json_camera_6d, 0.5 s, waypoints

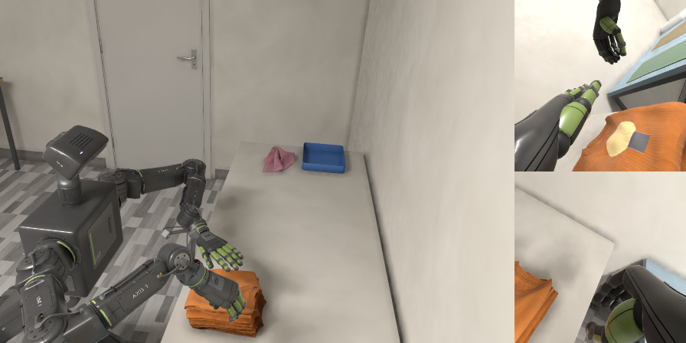R -84 347 1129, 0 76 64, 99 8 -9, 29, tips 15 25 124, 21 69 125, 4 69 125, -12 70 122, -28 72 109. L -120 319 1353, 32 95 1, -54 17 83, 30, tips 55 -104 75, 27 -144 97, 4 -153 102, -18 -145 97, -40 -123 85. Base. Camera 1827, 4 -88 -47
{"right": {"position": [-0.084, 0.347, 1.129], "rotation": [0.118, -0.640, 0.759, 0.993, 0.080, -0.087], "gripper": 0.029, "thumb": [0.015, 0.025, 0.124], "index": [0.021, 0.069, 0.125], "middle": [0.004, 0.069, 0.125], "ring": [-0.012, 0.070, 0.122], "little": [-0.028, 0.072, 0.109]}, "left": {"position": [-0.120, 0.319, 1.353], "rotation": [-0.782, 0.265, -0.565, -0.538, 0.174, 0.825], "gripper": 0.030, "thumb": [0.055, -0.104, 0.075], "index": [0.027, -0.144, 0.097], "middle": [0.004, -0.153, 0.102], "ring": [-0.018, -0.145, 0.097], "little": [-0.040, -0.123, 0.085]}, "base": [0.000, 0.000, 0.000]}

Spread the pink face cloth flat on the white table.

{"right": {"position": [-0.084, 0.347, 1.129], "rotation": [0.118, -0.640, 0.759, 0.993, 0.080, -0.087], "gripper": 0.029, "thumb": [0.015, 0.025, 0.124], "index": [0.021, 0.069, 0.125], "middle": [0.004, 0.068, 0.125], "ring": [-0.012, 0.069, 0.122], "little": [-0.028, 0.071, 0.109]}, "left": {"position": [-0.039, 0.195, 1.422], "rotation": [-0.409, 0.356, -0.840, -0.897, 0.012, 0.442], "gripper": 0.030, "thumb": [0.056, -0.104, 0.074], "index": [0.027, -0.144, 0.097], "middle": [0.004, -0.153, 0.102], "ring": [-0.017, -0.145, 0.097], "little": [-0.040, -0.123, 0.085]}, "base": [0.000, 0.000, 0.000]}
